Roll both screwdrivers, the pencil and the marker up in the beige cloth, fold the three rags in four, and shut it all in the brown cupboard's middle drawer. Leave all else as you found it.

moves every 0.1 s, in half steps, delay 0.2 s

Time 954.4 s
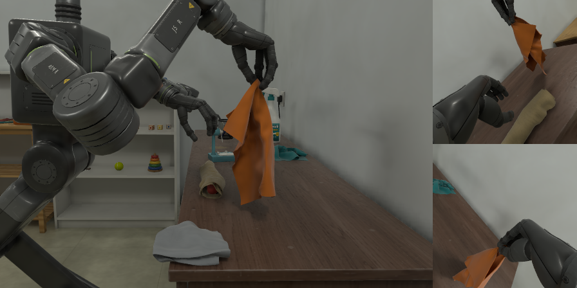C510 R527504446523597512586474544000t515542624i524550626m504549626r487547621l472549609e461515382 L497541500535593487413538532034t515478625i521428626m504429626r487428622l473426609e473519592

R497496534500474500500 L529496537
R498498536500472500500 L529498535501500504500
R499498534502472499500 L527500536
R497498534502472499500 L526500534503500503500
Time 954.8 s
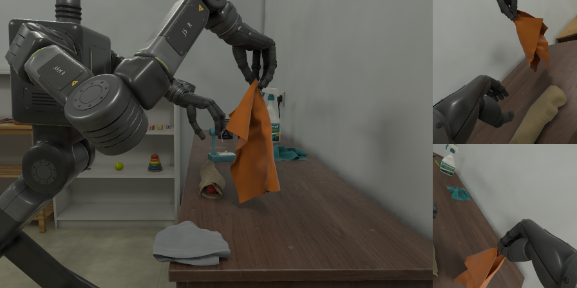C510 R527504452520597515577474559000t515542624i524550626m504549626r487547621l472549609e464516384 L503541507533594487412535532034t515478625i521428626m504429626r487428622l473426609e469515600

R499498534500474500500 L524502533503500503500
R498498536500472500500 L523504531502500506500
R499498534500472500500 L523504531
R499498534500472500500 L524502533501500504500
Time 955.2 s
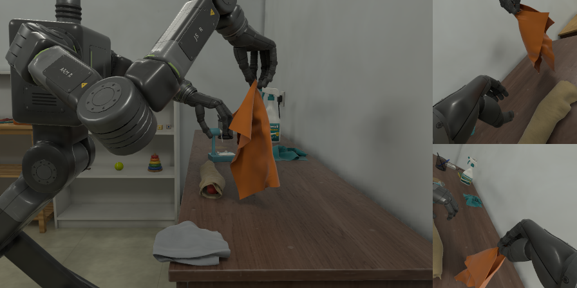C510 R527504458518597519566474570000t515542624i524550626m504549626r487547621l472549609e468517388 L507542512531595489411533533034t515478625i521428626m504429626r487428622l473426609e465512606

R499498534500474500500 L523502531501500504500
R497498534500474500500 L523504531502500506500
R499498534499472498500 L523504531502500506500e486482516
R499498534499472498500 L523504531e486482516
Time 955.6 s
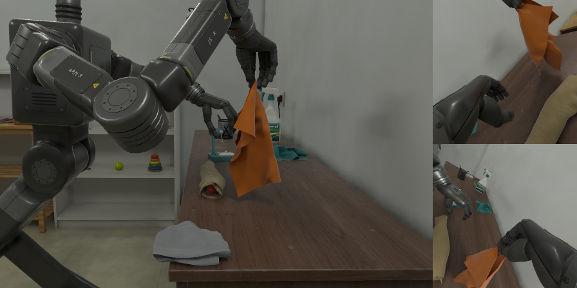C510 R527504466513597522550474583000t514543624i524550625m504549626r487547621l472549609e472517393 L513543519527596490410529533034t515478625i521428626m504429626r487428622l473426609e461510610

R499498534500472500500 L523504531503500503500
R499500532500476500500 L520504527501500504500
R499498527500480500500 L517502524501500504500
R497498520500484500500 L511502518
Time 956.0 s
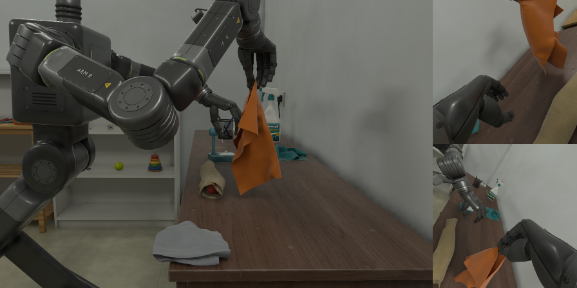C510 R527504472509597524534474590000t514543624i524549625m504549626r487547621l472549609e476516399 L517544525524597491409526534034t515478625i521428626m504429626r487428622l473426609e459507613

R497498511500490500500 L507500510
hold
R498498501
hold
